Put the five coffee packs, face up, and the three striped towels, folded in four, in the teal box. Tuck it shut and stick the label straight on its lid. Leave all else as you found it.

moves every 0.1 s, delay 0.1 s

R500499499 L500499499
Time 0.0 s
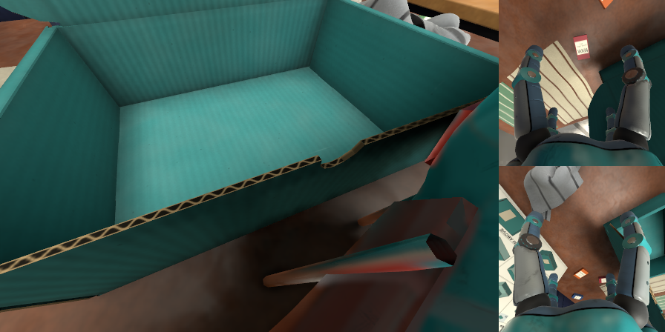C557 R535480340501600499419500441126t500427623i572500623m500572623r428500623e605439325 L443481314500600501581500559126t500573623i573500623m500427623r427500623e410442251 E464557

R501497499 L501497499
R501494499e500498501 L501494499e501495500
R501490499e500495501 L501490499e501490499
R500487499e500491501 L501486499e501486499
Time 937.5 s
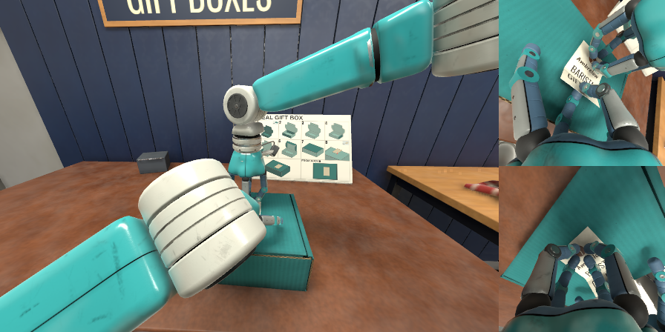C522 R499561333500600500492500400013t500487623i513500623m500513623r487500623e556484294 L496556315507563578506422562000t500504622i576500622m500495622r425500622e432552247 E500522

R500501499
R500501499
R500501500
R500499499
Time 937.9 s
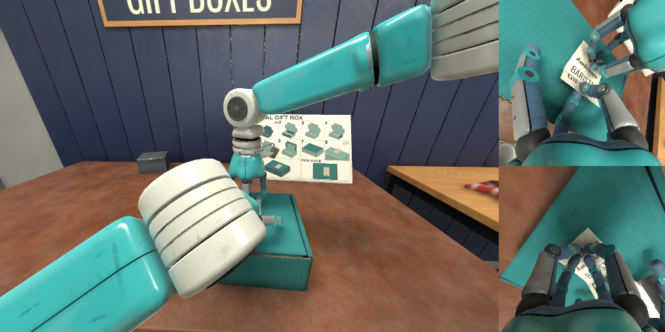C522 R499562333500600500492500400013t500487623i513500623m500513623r487500623e556484294 L496556315507563578506422563000t500504622i576500622m500495622r425500622e432552247 E500522

hold
hold
hold
hold
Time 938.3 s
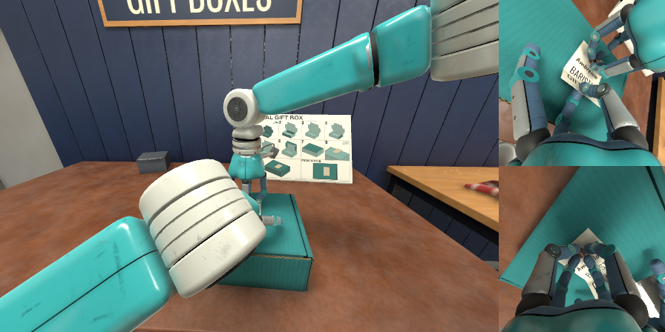C522 R499562333500600500492500400013t500487623i513500623m500513623r487500623e556484294 L496556315507563578506422563000t500504622i576500622m500495622r425500622e432552247 E500522

hold
hold
hold
hold
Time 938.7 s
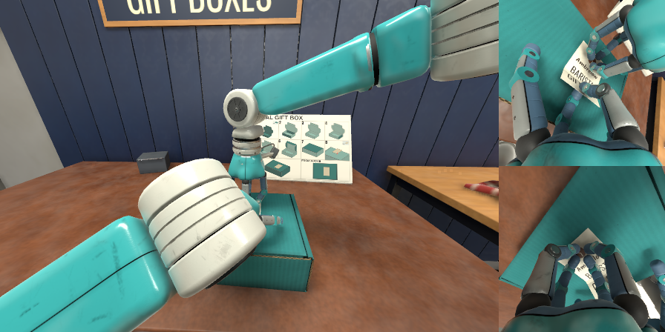C522 R499562333500600500492500400013t500487623i513500623m500513623r487500623e556484294 L496556315507563578506422562000t500504622i576500622m500495622r425500622e432552247 E500522

R500500500
Rm500501500
Rm500501501
R500501499
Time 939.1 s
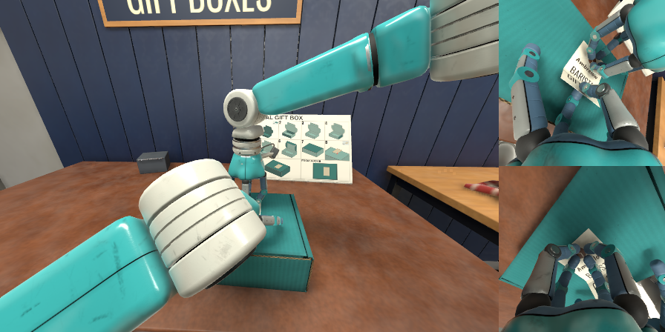C522 R499562333500600500492500400013t500487623i513500623m500513623r487500623e556484294 L496556315507563578506422563000t500504622i576500622m500495622r425500622e432552247 E500522

Rm500501501
hold
Rm500502501
hold
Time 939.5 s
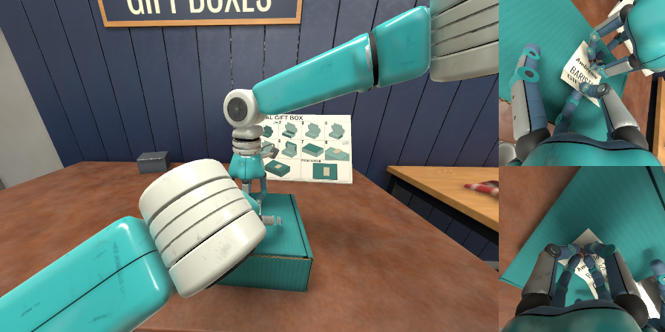C522 R499562333500600500492500400013t500487623i513500623m500513623r487500623e556484294 L496556315507563578506422563000t500504622i576500622m500495622r425500622e432552247 E500522

hold
hold
Lt500490494m500510494
Lt500497498m500503498
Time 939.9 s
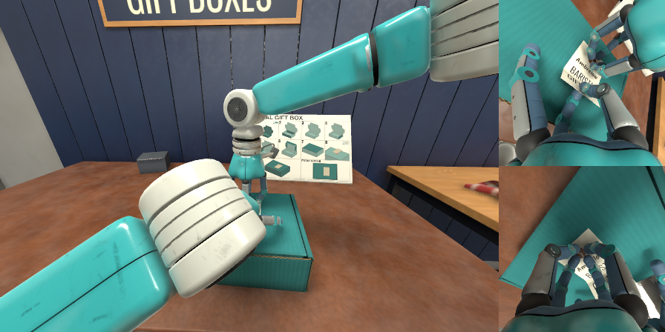C522 R499562333500600500492500400013t500487623i513500623m500513623r487500623e556484294 L496556315507563578506422563000t500504622i576500622m500495622r425500622e432552247 E500522

Lt500501500m500499500
Lt500502500m500498500
Rm500503501 Lt500503500m500497500
Lt500505500i501500499m500495500r499500499
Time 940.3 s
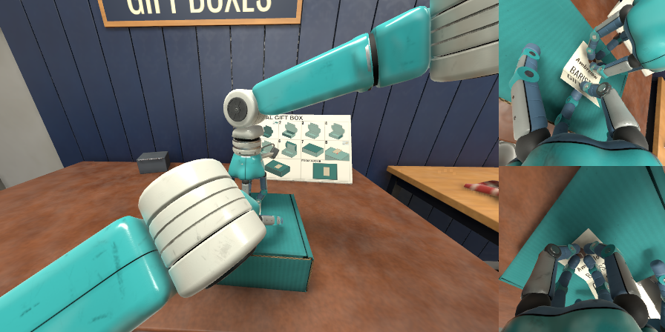C522 R499562333500600500492500400013t500487623i513500623m500513623r487500623e556484294 L496556315507563578506422562000t500506623i576500622m500493622r425500622e432552247 E500522

Lt500506500i510500495m500493500r489500494
Rm500503502 Lt500505500i512500493m500493500r486500492
Li514500491m500494501r488500493
Ri501500501 Li512500492m500496501r489500493
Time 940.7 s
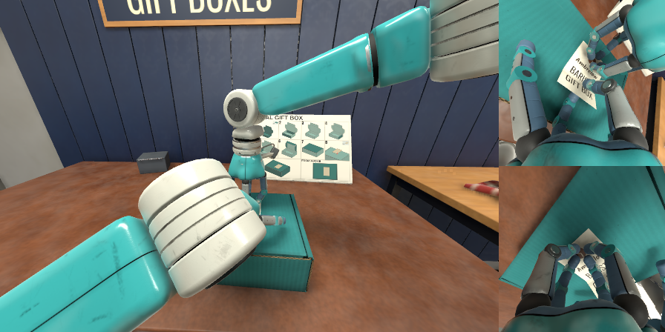C522 R499562333500600500492500400013t500487623i513500623m500513623r487500623e556484294 L496556315507563578506422562012t500512623i585500617m500487622r415500616e432552247 E500522

Li509500494r492500495
Li505500496r494500495
hold
Li501500499m500499501r499500499
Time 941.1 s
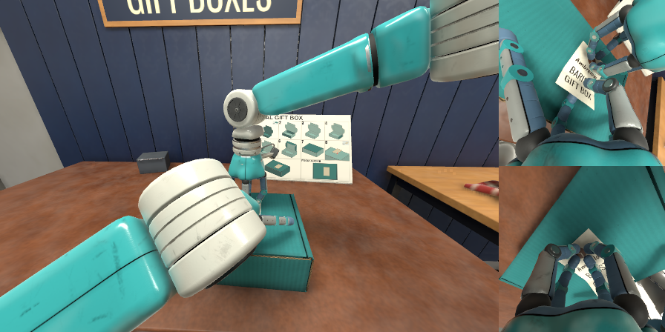C522 R499562333500600500492500400013t500487623i513500623m500513623r487500623e556484294 L496556315507563578506422562015t500513623i595500610m500484623r405500610e432552247 E500522

Li503500497r497500497
L500499499m500500501r497500497
Ri500500499 L500499496r497500497
L500498491m500501500
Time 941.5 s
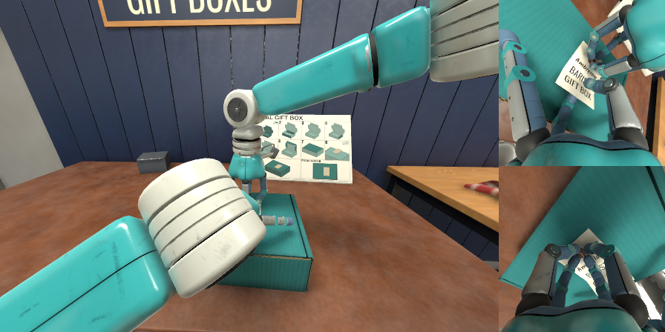C522 R499562333500600500492500400013t500487623i513500623m500513623r487500623e556484294 L496556315507563578506422562015t500513623i594500610m500484624r406500611e431552247 E500522

L499497486
Ri500500501 L498496483m500502499
Ri500500501 L495493485m500503498
L492490489500501500500m500504498
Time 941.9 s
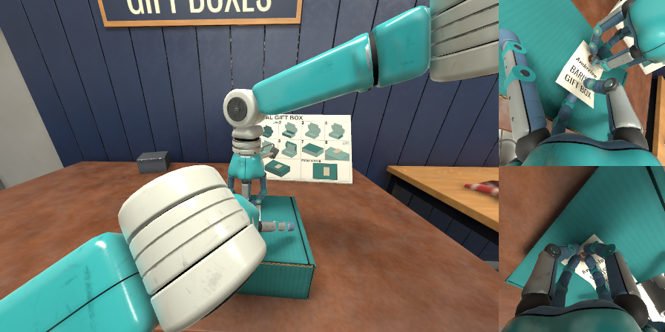C522 R499562333500600499492499400015t500487623i513500623m500515624r487500623e556484294 L495556310507563578506422562016t500513623i594500610m500483625r406500611e430553244 E500522

Rm500499500 L486489494500502500500
L481490499500502500500m500505497
L479491503501503500500
L480491504501503500500
